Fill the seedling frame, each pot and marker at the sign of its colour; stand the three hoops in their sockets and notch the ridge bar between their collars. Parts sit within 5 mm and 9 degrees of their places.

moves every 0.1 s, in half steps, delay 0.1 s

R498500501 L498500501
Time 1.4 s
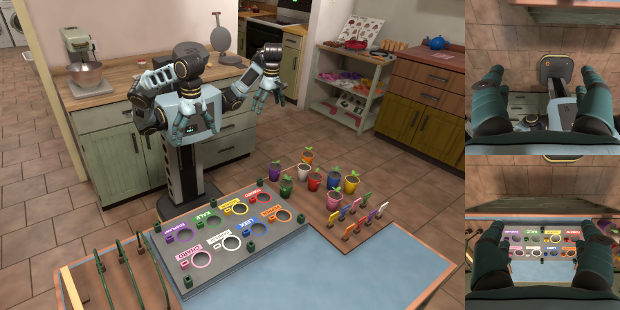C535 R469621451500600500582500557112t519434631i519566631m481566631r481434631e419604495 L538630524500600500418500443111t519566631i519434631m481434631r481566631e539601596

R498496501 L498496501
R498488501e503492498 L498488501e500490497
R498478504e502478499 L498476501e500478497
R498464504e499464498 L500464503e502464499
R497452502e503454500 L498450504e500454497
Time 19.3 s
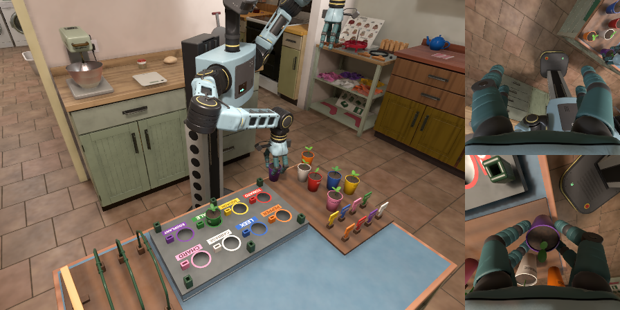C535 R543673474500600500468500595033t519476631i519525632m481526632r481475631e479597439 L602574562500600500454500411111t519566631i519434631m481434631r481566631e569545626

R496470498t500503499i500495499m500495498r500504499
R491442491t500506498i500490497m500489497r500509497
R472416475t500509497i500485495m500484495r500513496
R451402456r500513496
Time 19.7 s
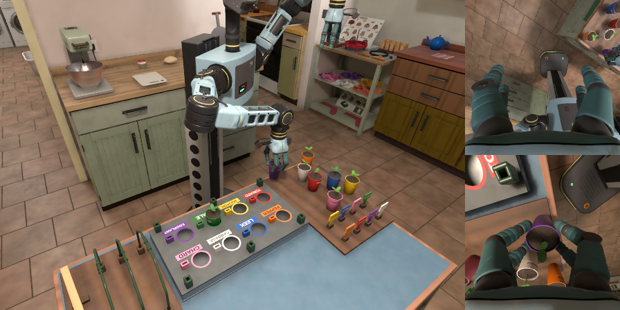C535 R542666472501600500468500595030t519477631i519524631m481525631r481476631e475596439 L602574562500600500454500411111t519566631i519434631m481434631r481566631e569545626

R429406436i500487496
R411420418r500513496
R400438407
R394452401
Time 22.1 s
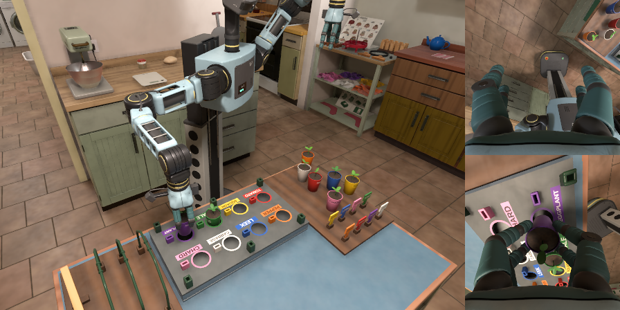C535 R464664396501600500468500595028t519478630i519522631m481524631r481477631e425605462 L602574561500600500454500411111t519566631i519434631m481434631r481566631e569546626

hold
hold
R498514504
R498532504
R498546504
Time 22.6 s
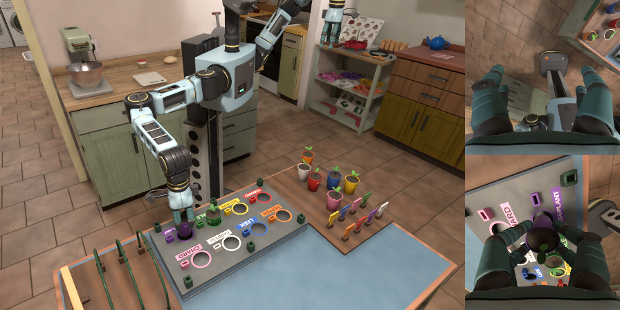C535 R464665396500600500468500595028t519478630i519522631m481524631r481477631e425605462 L602574561500600500454500411111t519566631i519434631m481434631r481566631e569546625

R500550503
R500544503
R500534503
hold
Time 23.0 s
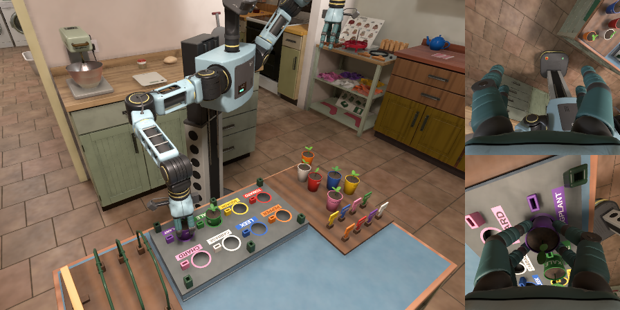C535 R464673396500600500468500595028t519478630i519522631m481524631r481477631e426605461 L602574561500600500454500411111t519566631i519434631m481434631r481566631e569546625

hold
R500500503
R500500503
hold
Ri501489497m501487497r501513496
Rt499505499i501492498m501490498r501510497
R500498503t500502499i500497499m500497499r500503499
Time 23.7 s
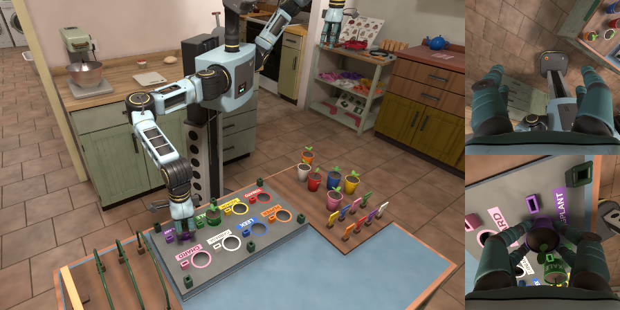C535 R464674396500600500468500595028t519478630i519523631m481524631r481476631e426605461 L602574561500600500454500411111t519566631i519434631m481434631r481566631e569545625

Rt500499500i500501500m500501500r500499500
R500496503t500497500i500503500m500503500r500497500
R500494503t500495500i500505500m500505500r500495500
R500490503t499482501i500518500m500517500r500483500
R500484503t499482501i500517500r500484500
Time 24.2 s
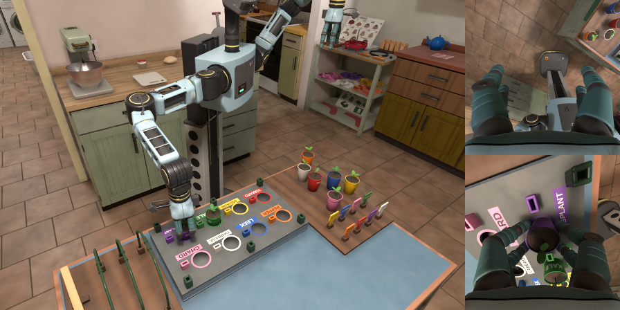C535 R464674396500600500468500595036t519474630i519526631m481528631r481472631e426605461 L602574561500600500454500411111t519566631i519434631m481434631r481566631e569546625

R500464503t499488500i500512500m500511500r500489500
R505444504m500504500e496502505
R527422510500504500500i500501500e500498500
R554410517500510500500e511496487
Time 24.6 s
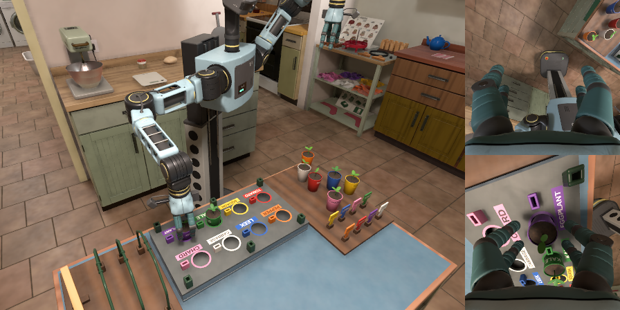C535 R465667397501600500469500595065t518459631i519540631m481541631r481460631e425605462 L602574561500600500454500411111t519566631i519434631m481434631r481566631e569545625

R587416528500516500500e521498478
R615432536501520502500
R634454542501522502500
R640470544501524502500
